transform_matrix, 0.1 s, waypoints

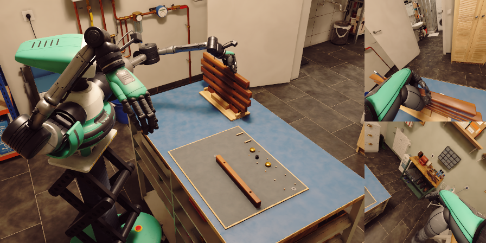R 430 -321 594, 0 0 -100, 88 -48 0, 96, tips 15 -12 123, 21 106 124, 4 106 125, -13 107 122, -28 104 102. L 536 620 267, 38 -3 -92, -12 -99 -1, 3, tips 15 -34 124, 16 -60 125, 7 -44 64, -10 -42 57, -22 -41 52. Base. Camera 769 -975 1096, -26 77 -58, 96 29 -5
right matrix: 0.480 0.877 -0.002 0.430 0.877 -0.480 0.003 -0.321 0.002 -0.003 -1.000 0.594; gripper: 0.096; thumb: 0.015 -0.012 0.123; index: 0.021 0.106 0.124; middle: 0.004 0.106 0.125; ring: -0.013 0.107 0.122; little: -0.028 0.104 0.102
left matrix: 0.918 -0.117 0.379 0.536 -0.114 -0.993 -0.032 0.620 0.381 -0.013 -0.925 0.267; gripper: 0.003; thumb: 0.015 -0.034 0.124; index: 0.016 -0.060 0.125; middle: 0.007 -0.044 0.064; ring: -0.010 -0.042 0.057; little: -0.022 -0.041 0.052
base: 0.000 0.000 0.000

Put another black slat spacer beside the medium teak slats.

right matrix: 0.477 0.879 -0.003 0.430 0.879 -0.477 0.005 -0.321 0.003 -0.005 -1.000 0.594
left matrix: 0.919 -0.116 0.378 0.537 -0.111 -0.993 -0.036 0.620 0.379 -0.009 -0.925 0.267; gripper: 0.002; thumb: 0.015 -0.033 0.124; ring: -0.010 -0.042 0.058; little: -0.021 -0.040 0.053
